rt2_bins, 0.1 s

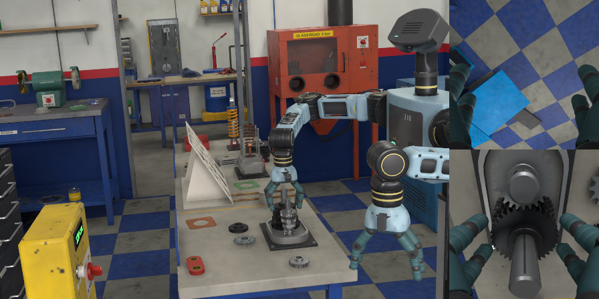R 429 -198 901, 0 -1 -100, 100 -9 0, 71, tips 19 -44 131, 19 44 131, -19 45 131, -19 -44 131. L 413 491 1001, 0 0 -100, -77 64 0, 110, tips 19 63 131, 19 -63 131, -19 -63 131, -19 63 131. Base. Camera 890 1454 1517, -16 -96 -24, -98 18 -7

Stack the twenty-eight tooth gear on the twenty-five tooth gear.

0 128 128 139 128 128 128 87 128 128 128 128 128 128 128 128 128 128 128 128 128 128 128 128 128 128 3 128 128 128 128 128 128 128 128 128 128 128 128 128 128 128
